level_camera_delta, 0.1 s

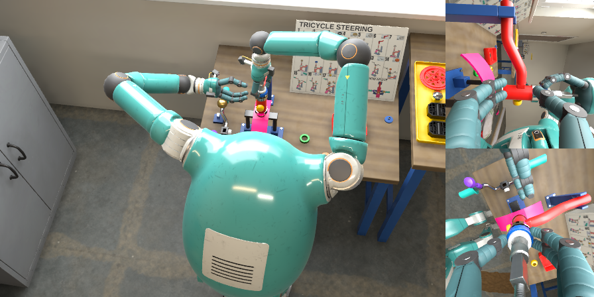R 38 1415 1101, -1 100 1, 46 0 89, 34, tips 0 -27 145, 12 23 146, -12 25 147. L -24 1486 1156, 99 2 -16, 1 -100 -1, 42, tips 0 30 146, 12 -29 147, -12 -29 147. Base. Camera 1704, -6 85 52, 100 7 0

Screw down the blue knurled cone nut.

R502499499499501499503t500498500i500502500m500502500 L500500500500500500501t500500500i500501500m500499500 B500500500
